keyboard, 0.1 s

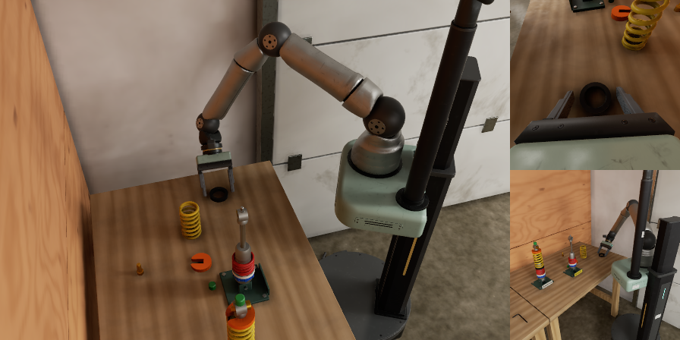R -116 1147 1173, 16 70 -69, -97 0 -22, 80. Base. Camera 1168, 0 67 74, 100 0 0

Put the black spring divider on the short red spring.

> f1 x40
